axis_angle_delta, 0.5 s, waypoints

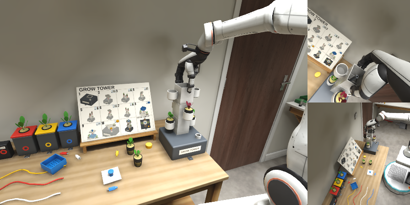R 637 85 362, 1 -1 -100, 99 17 1, 70, tips 21 21 177, 33 112 178, 9 112 178, -14 60 79, -31 59 72. Base. Camera -140 394 616, 90 -17 -39, -17 -98 3

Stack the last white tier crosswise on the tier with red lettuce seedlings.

position: 0.0 0.0 -1.0; gripper: 5.5; thumb: 0.1 2.6 -0.4; index: -0.1 -1.4 -0.2; middle: -0.1 -1.4 -0.3; ring: 0.0 0.0 0.0; little: 0.1 0.0 0.0
base: 0.0 0.0 0.0
